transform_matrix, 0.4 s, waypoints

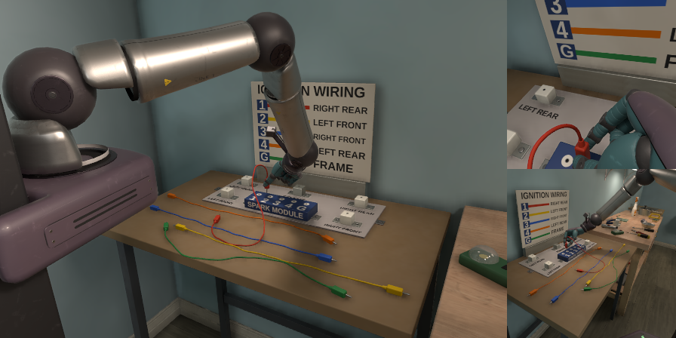R 685 -46 82, 2 68 -74, 100 -3 -1, 3, tips 18 33 124, 16 56 126, 6 45 62, -10 43 56, -22 42 50. Base. Camera -294 -489 503, 84 43 -33, 44 -90 -5
matrix: 0.027 1.000 0.016 0.685 0.735 -0.031 0.678 -0.046 0.678 -0.006 -0.735 0.082; gripper: 0.003; thumb: 0.018 0.033 0.124; index: 0.016 0.056 0.126; middle: 0.006 0.045 0.062; ring: -0.010 0.043 0.056; little: -0.022 0.042 0.050
base: 0.000 0.000 0.000

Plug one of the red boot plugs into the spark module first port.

matrix: 0.023 1.000 0.021 0.686 0.737 -0.031 0.675 -0.041 0.675 0.000 -0.738 0.082; gripper: 0.000; thumb: 0.017 0.043 0.121; index: 0.017 0.047 0.123; middle: 0.006 0.045 0.063; little: -0.021 0.041 0.051
